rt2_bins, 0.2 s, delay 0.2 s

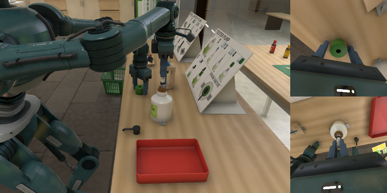R 521 11 1016, 0 1 -100, -1 -100 -1, 11. L 438 213 838, -1 0 -100, 65 -76 -1, 64. Base. Camera 430 -680 1317, 3 86 -50, 100 -3 0

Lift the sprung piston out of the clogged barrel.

0 123 113 142 128 128 128 255 129 125 163 128 128 128 151 128 128 128
